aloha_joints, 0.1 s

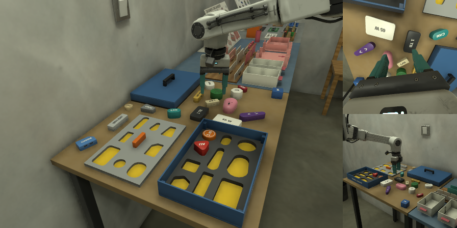R joints -60 80 105 68 -86 -72 56, 846 218 112, 0 0 -100, 92 40 0, 65. Torso joints 533. Base. Camera 553 942 488, 47 -71 -52, -85 -53 -5
[-1.052, 1.392, 1.833, 1.190, -1.495, -1.259, 0.986, 0.69, 0.533, 0.000, 0.000, 0.000]

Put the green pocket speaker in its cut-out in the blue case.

[-0.948, 1.387, 1.832, 1.206, -1.484, -1.259, 1.062, 0.69, 0.533, 0.000, 0.000, 0.000]
